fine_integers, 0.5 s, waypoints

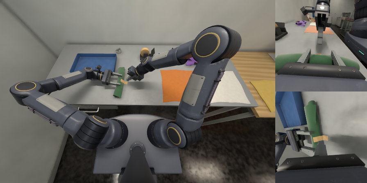R 435 73 910, 6 64 -77, -8 -76 -64, 0. L 433 137 904, -9 -97 -24, -100 9 0, 70. Base. Head 0 63. Camera 36 1 1489, 45 0 -89, 0 -100 0
43539,7263,90997,-24441,1205,-376,0,43330,13691,90362,13119,-14377,10252,7030,0,0,0,-16,11001

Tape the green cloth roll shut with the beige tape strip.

43534,7253,91000,-24440,1205,-379,0,43106,12803,91132,13120,-14388,10242,7030,9,-5,2,-23,10993
